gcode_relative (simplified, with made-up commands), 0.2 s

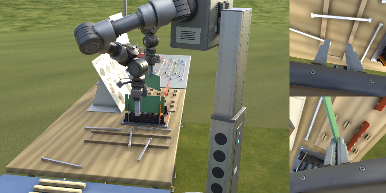R 462 -242 176, 0 0 -100, -45 -89 0, 2. L 226 300 146, 0 0 -100, 35 -94 0, 33. Base. Camera -553 1608 708, 47 -83 -31, -87 -50 1

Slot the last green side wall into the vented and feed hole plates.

T1 G91 G1 X-17.0 Y33.6 Z12.0 A-0.1 B-0.1 C8.2 S0.4
